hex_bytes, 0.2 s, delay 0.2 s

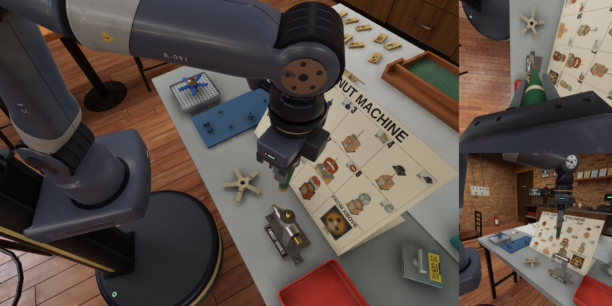R 57 381 225, 0 100 1, 64 0 77, 31. Base. Camera 646, -9 82 57, 99 11 0

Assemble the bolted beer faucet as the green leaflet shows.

7AF79E8797FD80677BFCA800800800
